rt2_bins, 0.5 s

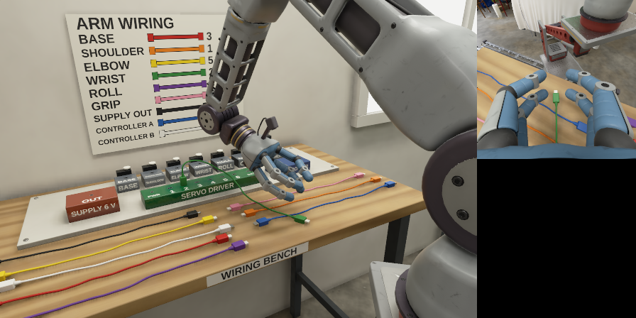R 522 -294 86, -78 33 -52, 39 92 1, 30, tips 18 -23 147, 18 23 147, -18 23 147, -18 -23 147. Camera 481 345 376, 24 -91 -34, -97 -24 -4

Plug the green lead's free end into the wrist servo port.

0 125 129 123 130 131 130 195 128 128 128 128 128 128 128 128 128 128 128 128
